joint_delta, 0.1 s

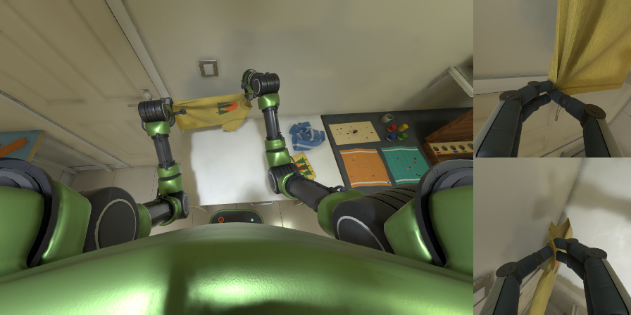R joints -14 23 101 11 -61 161, 703 -53 1141, 41 7 -91, -78 -48 -40, 0, tips 0 -7 141, 12 10 145, -12 10 145. L joints 9 7 121 -1 -102 2, 627 318 1139, 89 19 -41, -40 -8 -91, 0, tips 0 4 141, 12 -7 145, -12 -8 145. Torso joints 742. Base. Head 0 66. Camera 94 1 1724, 40 0 -91, 0 -100 0

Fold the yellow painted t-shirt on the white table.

R500486507501508499500t500517491i500484492m500484492 L502491502504497501500t500485492i500515492m500516492 B500500500
